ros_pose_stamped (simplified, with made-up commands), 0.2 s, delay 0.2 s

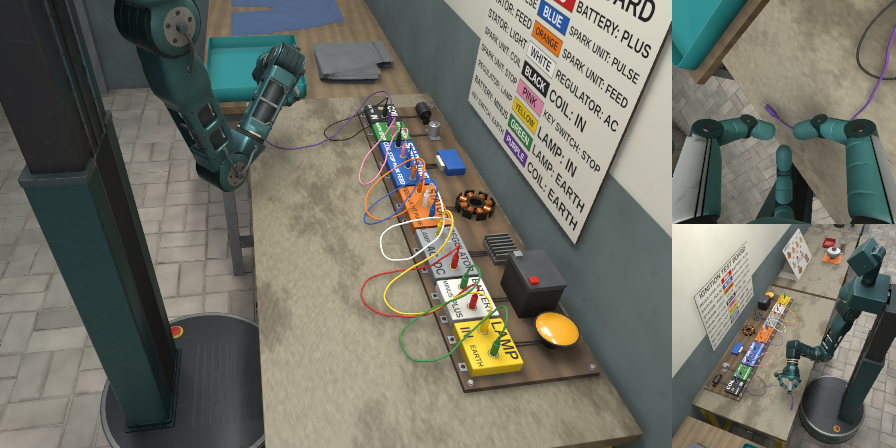R 265 359 105, -3 43 -90, 33 -85 -41, 24, tips 0 -20 137, 17 10 137, -18 10 137. Base. Camera 233 -894 755, 13 75 -65, 99 -14 3
pose: {position: {x: 0.2651, y: 0.3593, z: 0.1048}, orientation: {x: -0.961, y: -0.168, z: -0.021, w: 0.217}}
gripper: {position: 0.0236}
thumb: {thumb_x: 0.0000, thumb_y: -0.0199, thumb_z: 0.1366}
index: {index_x: 0.0173, index_y: 0.0100, index_z: 0.1365}
middle: {middle_x: -0.0177, middle_y: 0.0102, middle_z: 0.1368}
base: {forward: 0.0000, left: 0.0000, turn_left: 0.000}

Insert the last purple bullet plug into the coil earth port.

pose: {position: {x: 0.2345, y: 0.3702, z: 0.0540}, orientation: {x: -0.955, y: -0.083, z: 0.024, w: 0.285}}
gripper: {position: 0.0235}
thumb: {thumb_x: 0.0000, thumb_y: -0.0204, thumb_z: 0.1366}
index: {index_x: 0.0182, index_y: 0.0106, index_z: 0.1364}
middle: {middle_x: -0.0183, middle_y: 0.0103, middle_z: 0.1361}
